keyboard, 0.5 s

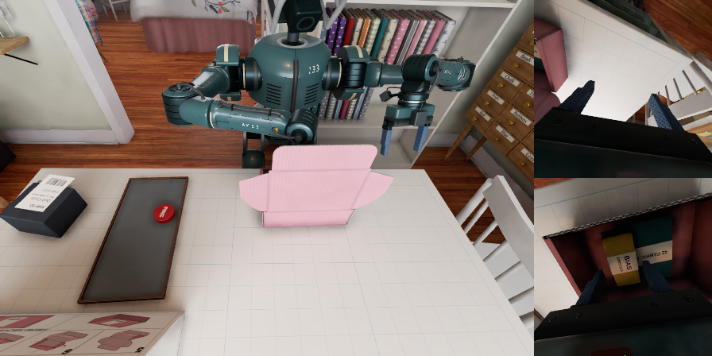R 84 516 432, 0 100 0, 100 0 6, 66. L 394 442 528, 7 94 -34, 98 0 20, 95. Base. Camera 584, 2 74 68, 100 -3 0

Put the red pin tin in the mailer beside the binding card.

R> a73 r57 s3 e19 z10
